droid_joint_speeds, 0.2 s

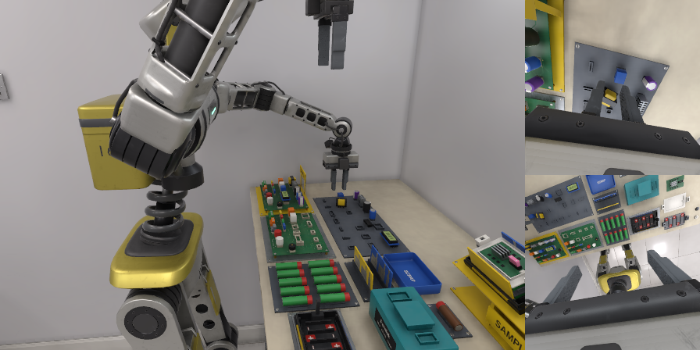R joints 148 16 -107 86 -35 98 -115, 339 -37 497, 0 0 -100, 0 -100 0, 110. L joints 79 58 -100 76 -91 70 -68, 482 393 61, -1 0 -100, 100 5 -1, 27. Torso joints 475. Base. Camera 197 -693 523, 2 94 -35, 100 -3 -3

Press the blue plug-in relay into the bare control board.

[0.00, 0.00, 0.00, 0.00, 0.00, 0.00, 0.00, 0.00, -0.10, -0.18, 0.03, -0.44, 0.09, -0.06, -0.27, 0.76, 0.000, 0.000, 0.000, 0.00]
